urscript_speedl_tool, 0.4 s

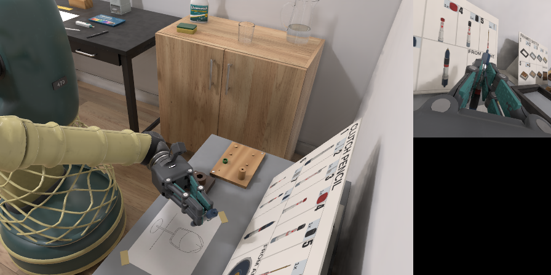R 12 530 433, 58 1 -82, -82 -2 -58, 12. Base. Camera 642, 3 62 79, 100 -4 0

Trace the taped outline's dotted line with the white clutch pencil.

speedl(in_tool([0.036, -0.076, -0.057, 0.34, -0.34, -0.35]), a=5)
rq_move(255)
set_base([0.000, 0.000, 0.000])
